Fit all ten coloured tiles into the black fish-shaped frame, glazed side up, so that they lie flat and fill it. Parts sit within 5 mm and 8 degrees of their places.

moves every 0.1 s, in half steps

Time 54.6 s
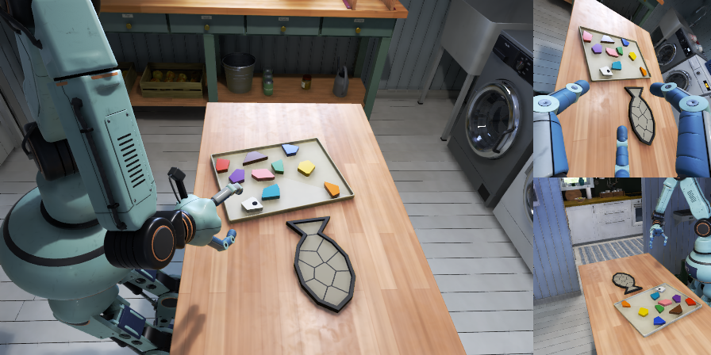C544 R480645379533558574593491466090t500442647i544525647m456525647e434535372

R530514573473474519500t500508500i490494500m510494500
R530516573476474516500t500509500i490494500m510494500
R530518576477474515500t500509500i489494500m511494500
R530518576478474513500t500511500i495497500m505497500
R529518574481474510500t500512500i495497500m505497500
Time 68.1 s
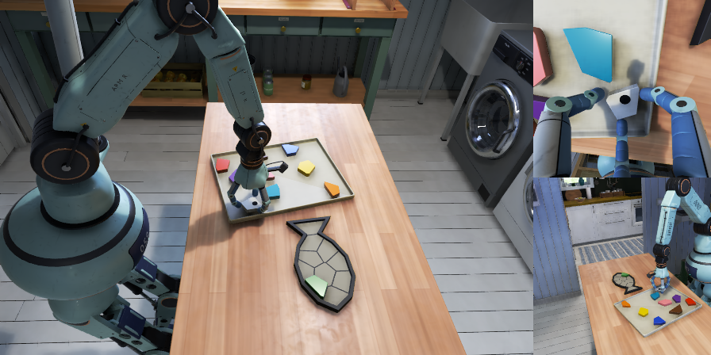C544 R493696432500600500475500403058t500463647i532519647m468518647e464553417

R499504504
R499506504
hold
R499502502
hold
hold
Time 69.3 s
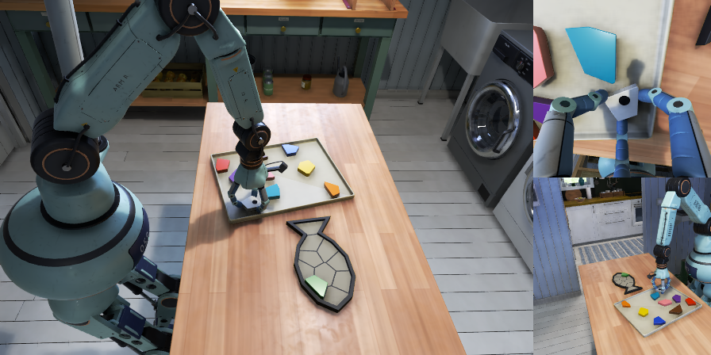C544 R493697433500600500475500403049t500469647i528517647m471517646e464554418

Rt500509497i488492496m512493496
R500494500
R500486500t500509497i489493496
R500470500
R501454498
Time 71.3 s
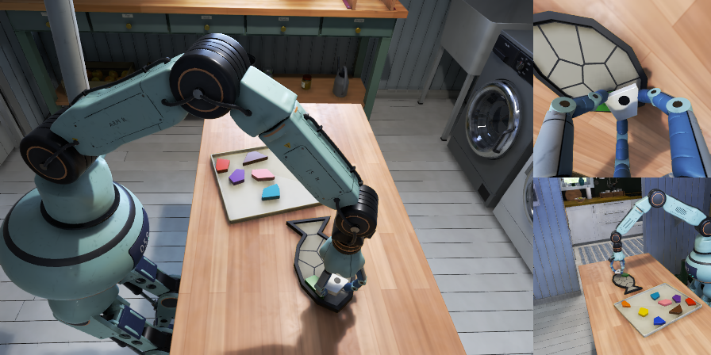C544 R543689362499600500522500402047t500469646i527516647m472516646e479570380

R515504479
R505502494
hold
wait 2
R499500502
R499504502500502500500
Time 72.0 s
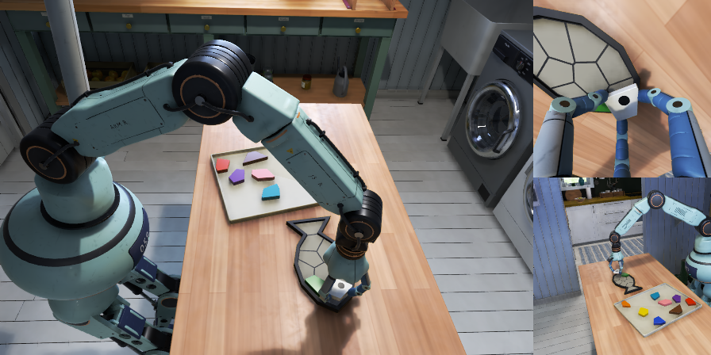C544 R544690360500600500522500403047t500469647i527516647m472516646e480572378

R497512500500504500500
R497520500
R499522502
R500522500
R500514500
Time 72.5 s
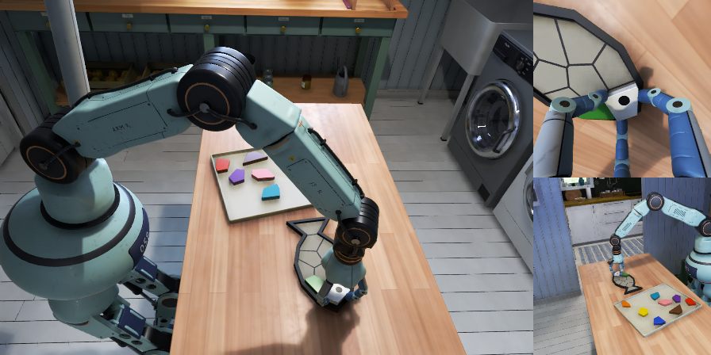C544 R544695360500600500521500402047t500469647i527516647m472516646e481575378

R500506500
hold
R500502500
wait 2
Rt500505499i495496499m505496499
R500500500t500501500i500500501m501500500
R500496500t500498500i502501500m498501500
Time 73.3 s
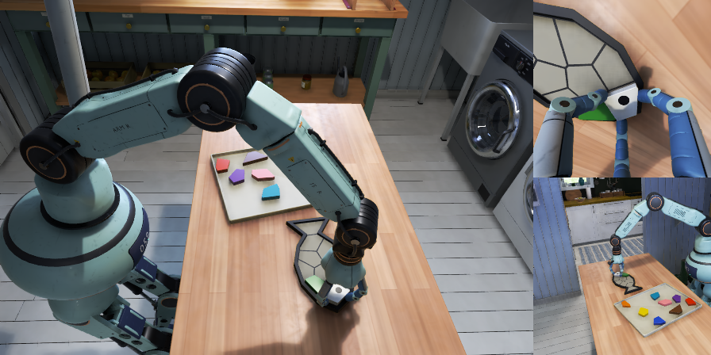C544 R544695360500600500521500402049t500468647i528517647m471516647e482575378

R500492500t500496500i503502500m497502500
R500476500
R499460502
R492456509500498500500i501500500
R483462523500496500500i501500500
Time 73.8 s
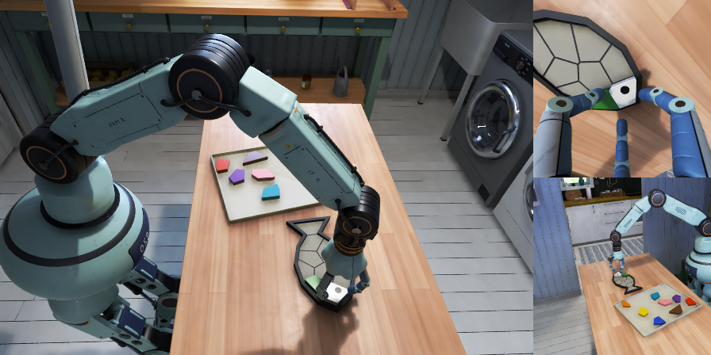C544 R543687362500600500522500402056t500464647i530518647m468518647e479570379

R466476552500490500500
R447490581500484500500
R429496602500480500500
R421498611500478500500
R420500616502476501500
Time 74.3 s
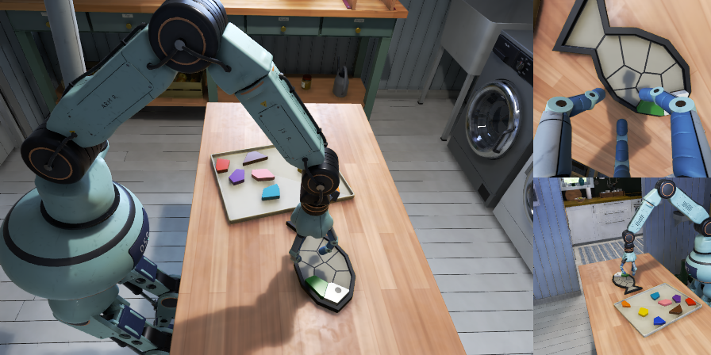C544 R526685386501600499538499407056t500464647i531518647m468518647e471557391

R418500617502476501500
R419500620502476501500
R419500620502476501500
R420500616502476501500
R418500617502476501500
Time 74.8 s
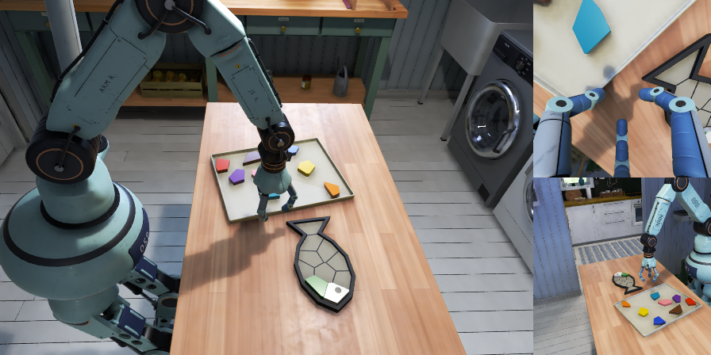C544 R504685419501600500558499419056t500464647i531518647m468518647e461548406

R418500617502476501500
R418502617502476501500
R420504618500478500500
R420506618500478500500
R420510618502476501500
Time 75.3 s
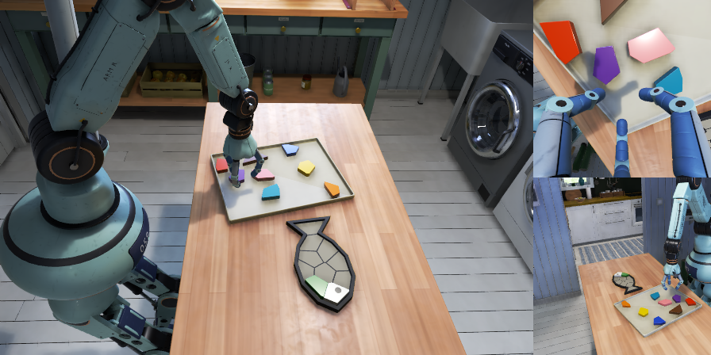C544 R483685451502600499575498433056t500464647i531518647m468518647e452546423

R420514616502476501500
R431514602502480501500
R446512582502484501500
R467508551502490501500
R486504522
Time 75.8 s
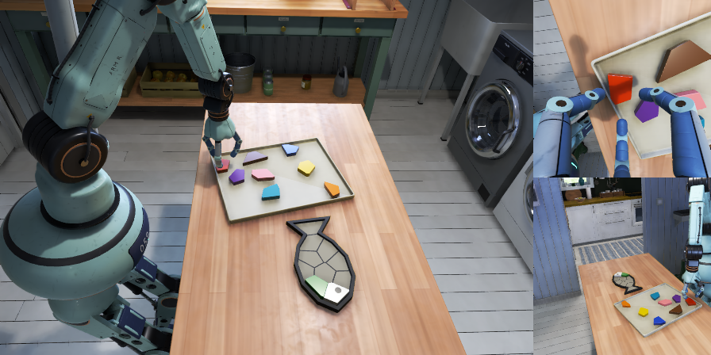C544 R468688471501600499584498445056t500464647i531518647m468518647e446548437

R496502507
R500502503502500501500
hold
hold
R502500501
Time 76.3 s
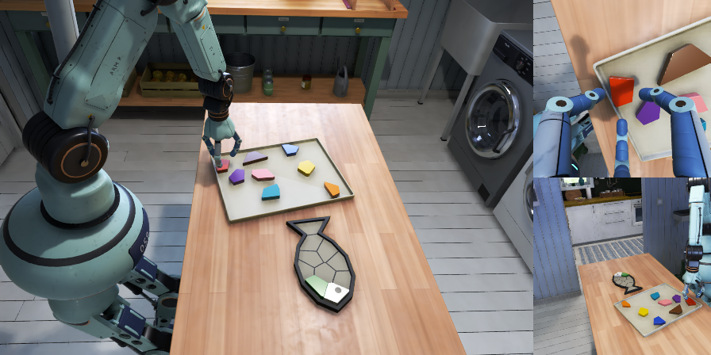C544 R468688472501600500584499445056t500464647i531518647m468518647e446549438

R505502504
R506510508500498500500
R505520510
R505528507
R503530503
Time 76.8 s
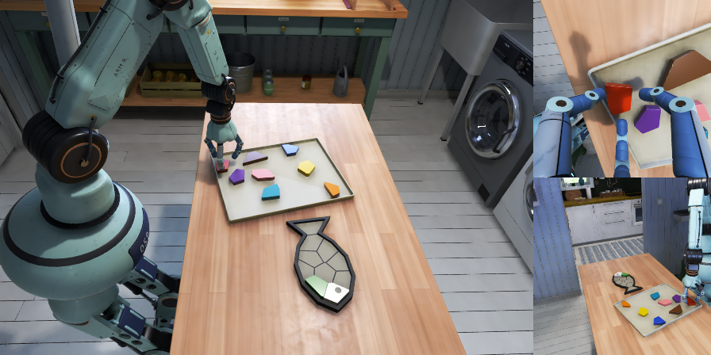C544 R469692474501600500584500446056t500464647i531518647m468518647e448552441

R500520500
R500510500
R505504504
R509502508
R511500512
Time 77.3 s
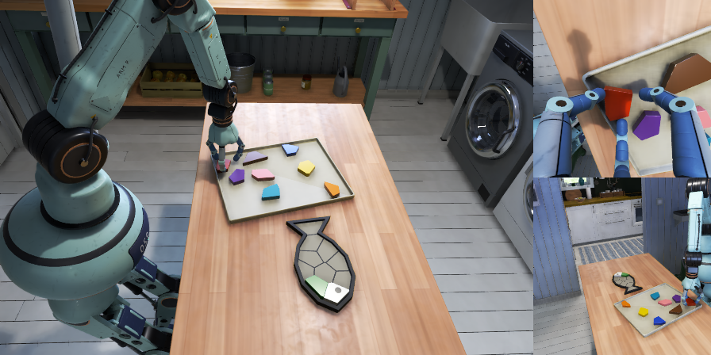C544 R471695475501600500584500446056t500464647i531518647m468518647e450554443

R509500511
R503502503
R497506492
R495510490
R498512496
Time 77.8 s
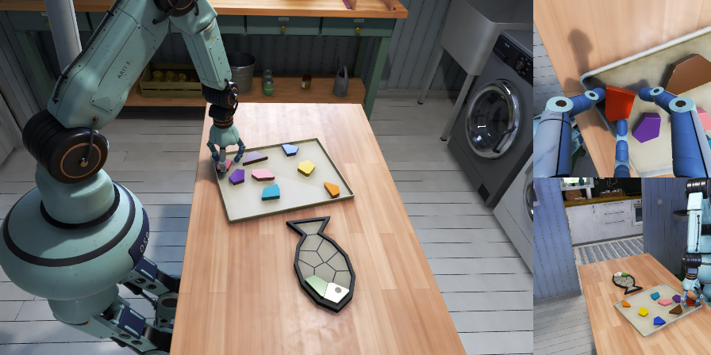C544 R471697475501600500584500446056t500464647i531518647m468518647e451555443

hold
R500502500
hold
hold
R495500496500516500500
R492500491500528500500
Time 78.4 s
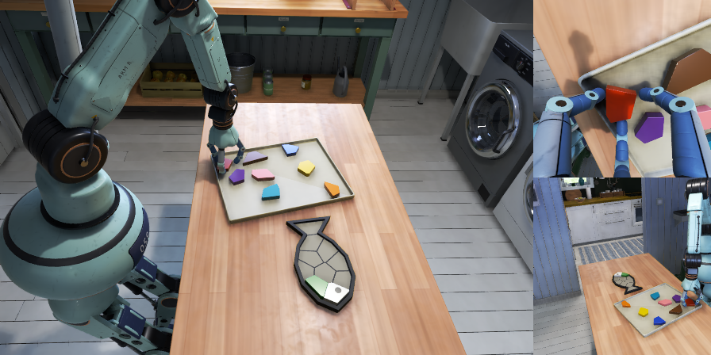C544 R470697475501600500581500442056t500464647i531518647m468518647e451556443

R494500492500522500500
hold
hold
hold
Rt500506500i495497500m505498500
hold
